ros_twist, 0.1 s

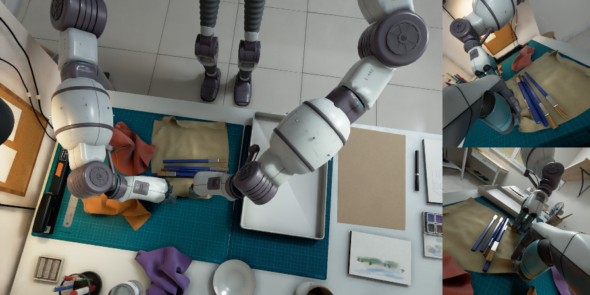R 794 -119 37, 1 8 -100, 0 100 8, 0, tips 22 51 151, 29 69 154, 6 69 153. L 756 27 31, 1 -2 -100, -10 99 -2, 0, tips 22 -52 150, 30 -68 153, 6 -72 153. Base. Camera 924 78 1038, -29 -3 -96, -14 99 1

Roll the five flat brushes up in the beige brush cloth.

right_twist: {linear: {x: 0.005, y: 0.003, z: 0.002}, angular: {x: 0.04, y: 0.01, z: -0.05}}
right_gripper: {position: 0.000}
right_thumb: {thumb_x: 0.000, thumb_y: 0.000, thumb_z: 0.000}
right_index: {index_x: 0.000, index_y: 0.000, index_z: 0.000}
right_middle: {middle_x: 0.000, middle_y: 0.000, middle_z: 0.000}
left_twist: {linear: {x: 0.016, y: 0.004, z: 0.008}, angular: {x: -0.05, y: -0.01, z: 0.00}}
left_gripper: {position: 0.000}
left_thumb: {thumb_x: -0.001, thumb_y: -0.009, thumb_z: 0.002}
left_index: {index_x: 0.000, index_y: 0.000, index_z: 0.000}
left_middle: {middle_x: 0.000, middle_y: 0.000, middle_z: 0.000}
cmd_vel: {linear: {x: 0.000, y: 0.000}, angular: {z: 0.00}}
